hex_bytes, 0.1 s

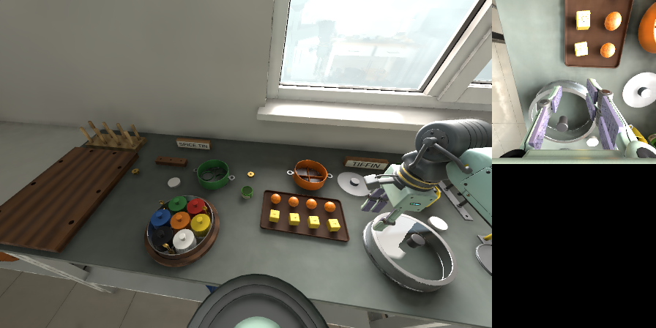R 340 431 244, -1 100 0, 13 0 99, 43. Base. Camera 552, 0 70 71, 100 0 0

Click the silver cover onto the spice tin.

6E07BE814800800800A44800800800
